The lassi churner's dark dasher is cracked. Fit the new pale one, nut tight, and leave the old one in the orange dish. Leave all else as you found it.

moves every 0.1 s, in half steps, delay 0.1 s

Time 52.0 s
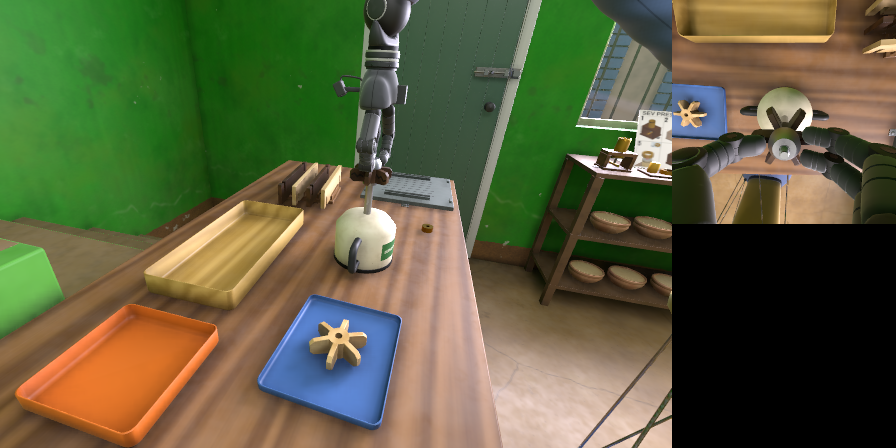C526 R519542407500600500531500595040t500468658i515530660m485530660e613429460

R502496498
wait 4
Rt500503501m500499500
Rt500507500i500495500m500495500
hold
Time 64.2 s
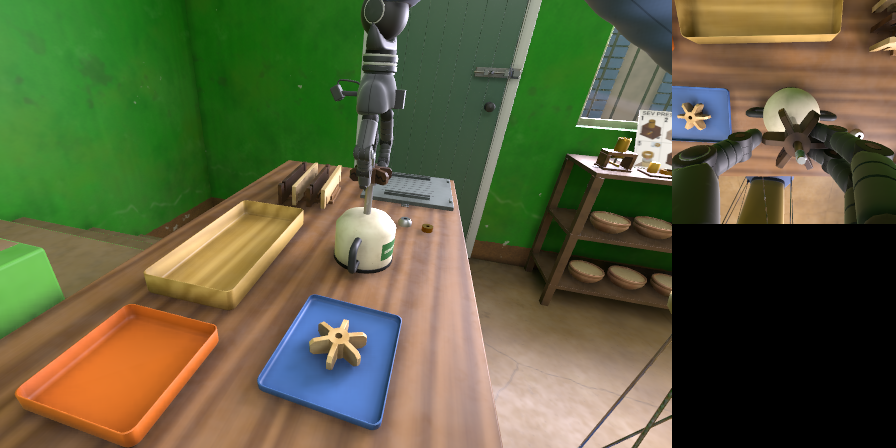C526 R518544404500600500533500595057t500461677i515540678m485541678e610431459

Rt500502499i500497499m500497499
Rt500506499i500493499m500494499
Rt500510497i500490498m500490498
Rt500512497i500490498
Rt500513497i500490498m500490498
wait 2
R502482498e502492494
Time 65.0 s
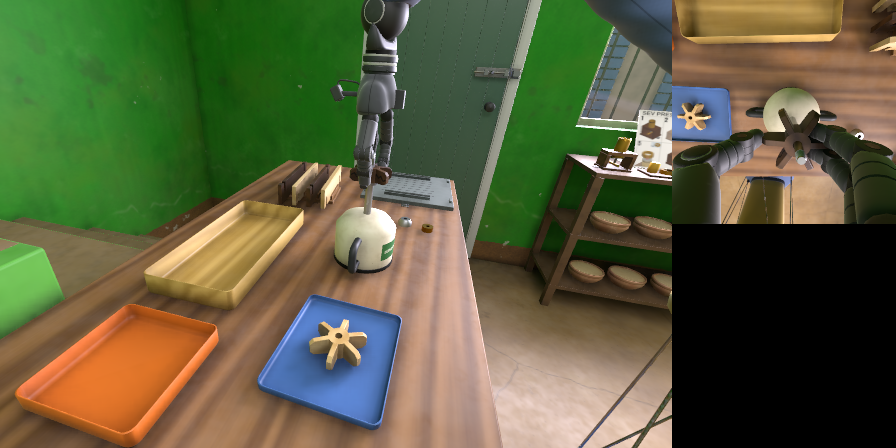C526 R518544404500600500533500595054t500463676i515539678m485540678e610431459

R502468498e508484492
R502458496
R500458498
R500458498
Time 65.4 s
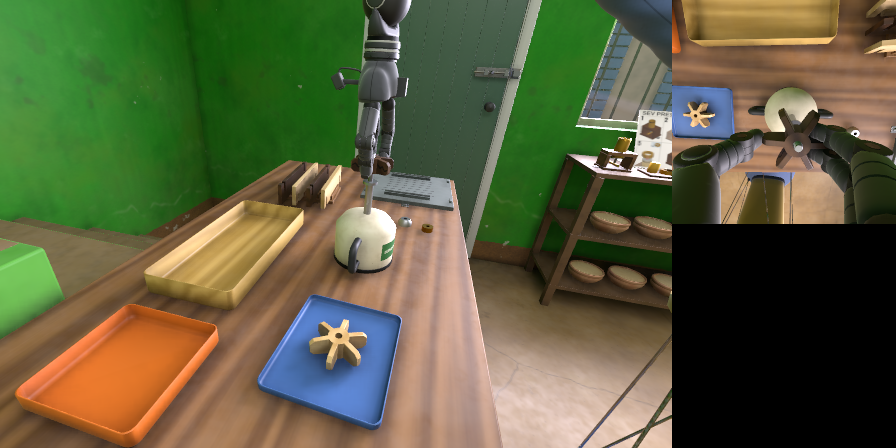C526 R518539404500600500533500595054t500463676i515539678m485540678e612428457

R500458498
R502458498
R502458496
R500460496
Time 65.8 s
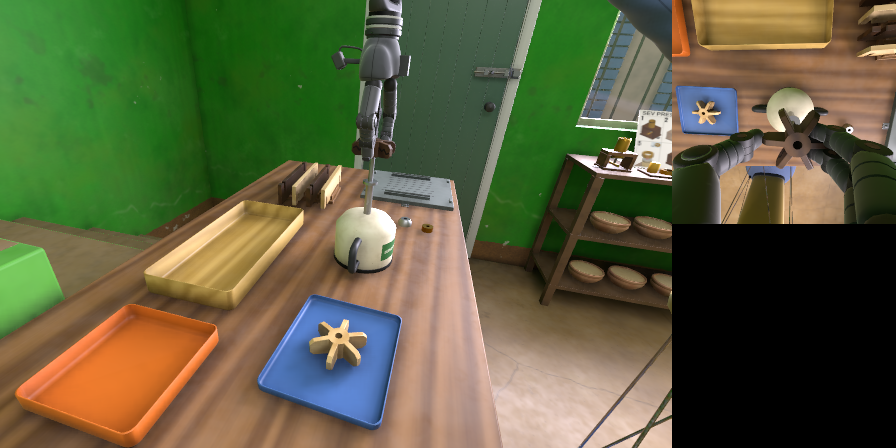C526 R518531404500600500533500595054t500463676i515539678m485540678e614424456

R500464496
R502478498
hold
hold
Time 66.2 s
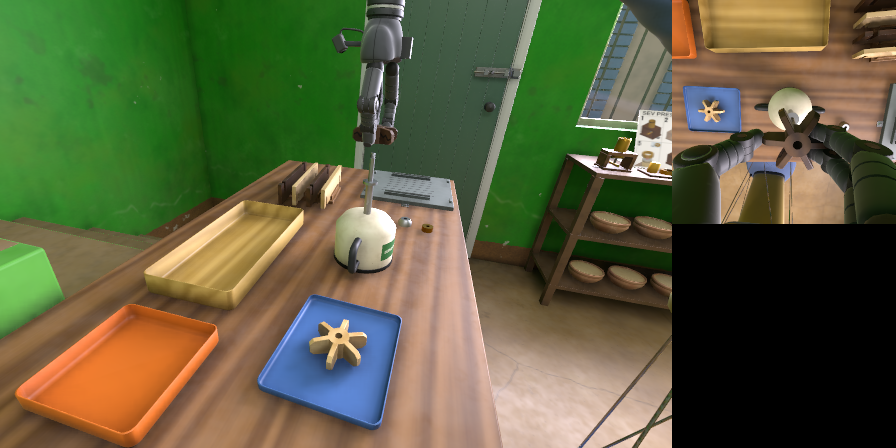C526 R518524404500600500533500594054t500463676i515539678m485540678e616421454

hold
B500500505
B500500518
B500500535
B500500551
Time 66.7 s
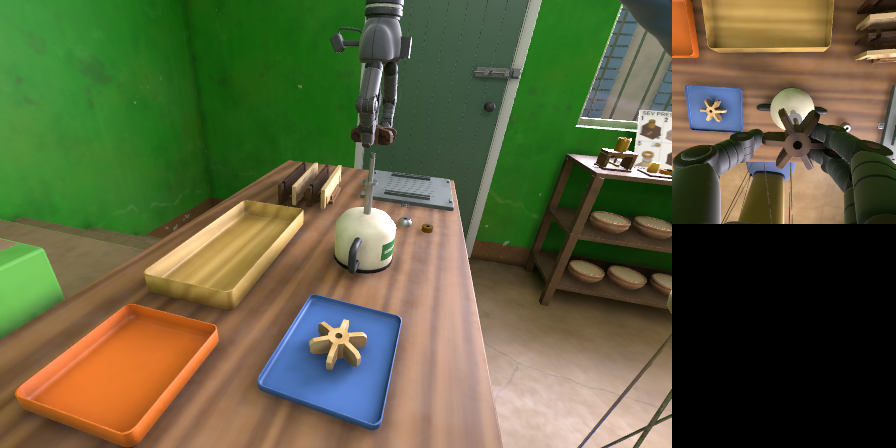C526 R516524400500600500531500595054t500463676i515539678m485540678e613421452

B500500561
B500500563
B500500557
B500500545
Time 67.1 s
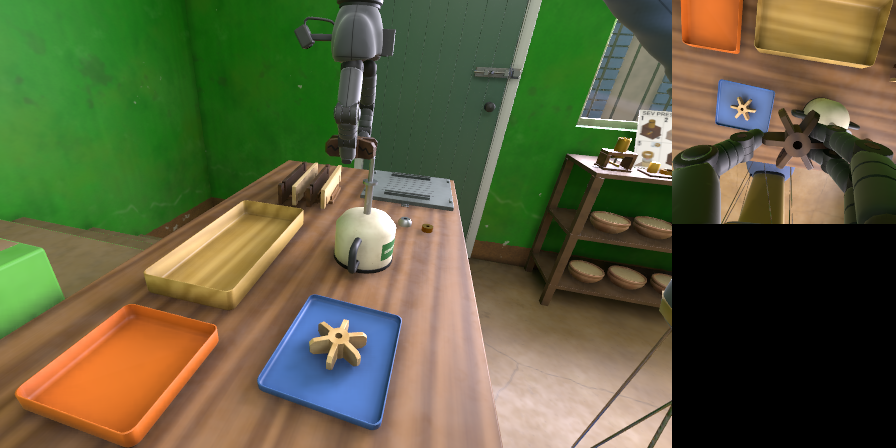C526 R506524376500600500517500599054t500463676i515539678m485540678e592421439

B500500528
hold
hold
hold
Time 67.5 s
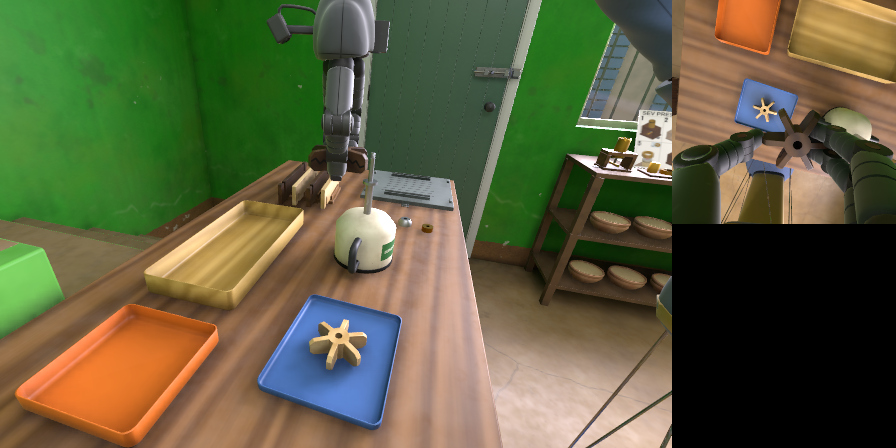C526 R501524356500600500506500600054t500463676i515539678m485540678e582421430

hold
hold
R484504490500498500500
R462510482
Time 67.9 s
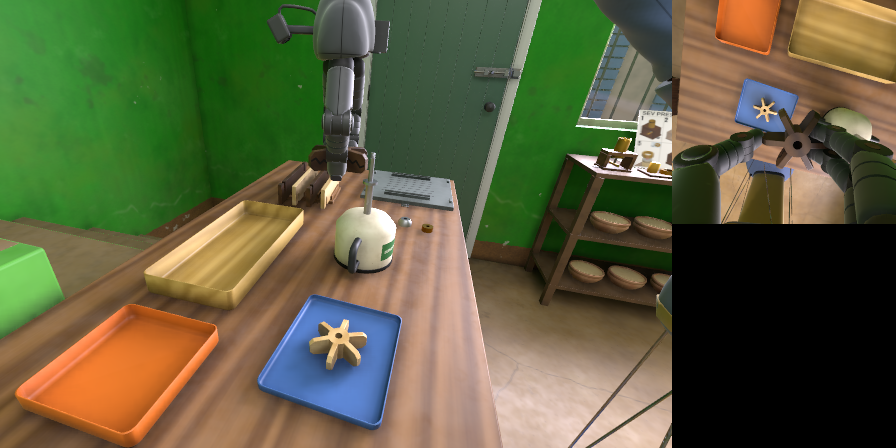C526 R501524356500600500506500600054t500463676i515539678m485540678e582421430

R432522468500494500500
R408530459500490500500
R392534453500488502500
R384536449500486502500
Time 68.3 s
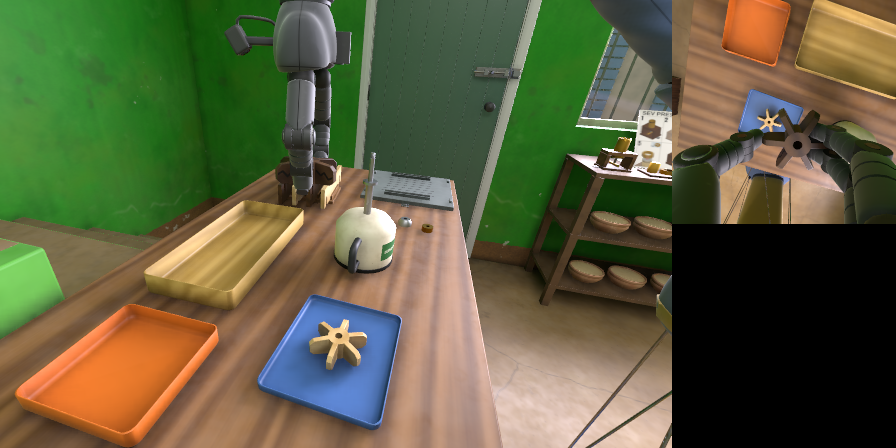C526 R488528351501600500502500600054t500463676i515539678m485540678e573425419

R382538449502482502500
R382538449502482504500
R380540447500482504500
R382544451500482504500
